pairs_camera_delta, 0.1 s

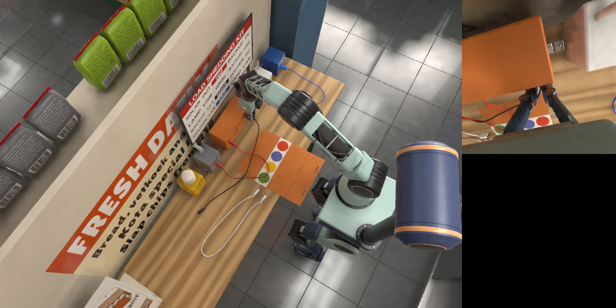R 92 -168 1557, 8 37 92, 52 -80 28, 11. Base. Camera 1451, -7 -36 -93

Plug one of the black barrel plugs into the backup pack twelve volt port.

position x=-11 y=-6 z=+3 rotation rx=+0.7 ry=-0.8 rz=+0.2 grip=-11 | base forward=+0 left=+0 turn_left=+0.0
